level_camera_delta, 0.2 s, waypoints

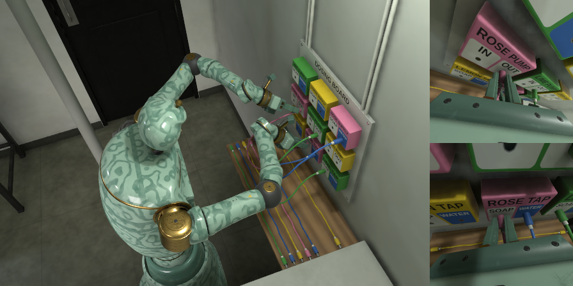R 218 1193 983, 78 62 10, 30 -24 -92, 14. L 189 1074 1062, 86 51 -4, 26 -51 -82, 15. Camera 1423, -9 76 65, 99 11 0

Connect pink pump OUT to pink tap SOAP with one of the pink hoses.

R497500500500500501493 L498500499500500500493
